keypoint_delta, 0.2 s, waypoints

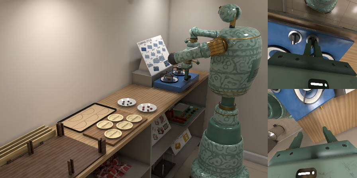R 537 635 2455, 0 100 0, -63 0 77, 69. L 442 757 2193, 0 100 0, -55 0 -84, 10. Base. Camera 1706, 0 37 93, 100 0 0

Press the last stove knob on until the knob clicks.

R500500500 L500510500505501509494501493 B500500500
